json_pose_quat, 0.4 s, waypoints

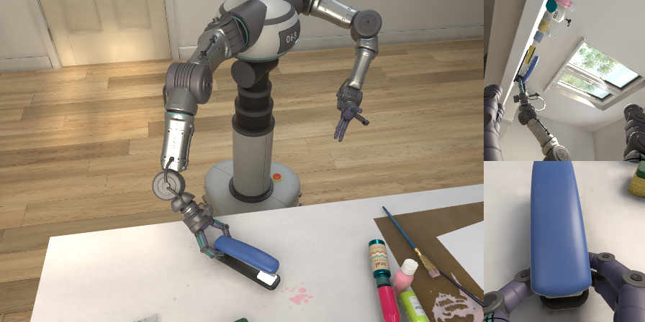R 319 -578 772, 84 -5 -54, 1 -100 10, 22, tips 0 -19 95, 8 14 94, -8 14 97. L 362 -79 800, 37 -92 15, 33 28 90, 83, tips 0 50 96, 8 -49 97, -8 -49 97. Camera 617 -933 1455, -42 59 -69, 81 59 1
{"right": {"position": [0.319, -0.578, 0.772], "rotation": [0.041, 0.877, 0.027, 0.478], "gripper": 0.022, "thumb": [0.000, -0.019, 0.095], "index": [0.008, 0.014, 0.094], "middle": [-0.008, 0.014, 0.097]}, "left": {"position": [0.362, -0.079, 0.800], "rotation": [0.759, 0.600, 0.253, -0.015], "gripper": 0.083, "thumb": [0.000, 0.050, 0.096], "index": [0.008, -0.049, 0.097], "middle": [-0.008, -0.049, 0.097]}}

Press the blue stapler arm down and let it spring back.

{"right": {"position": [0.319, -0.579, 0.772], "rotation": [0.043, 0.879, 0.028, 0.473], "gripper": 0.024, "thumb": [0.000, -0.020, 0.095], "index": [0.008, 0.016, 0.094], "middle": [-0.008, 0.016, 0.097]}}
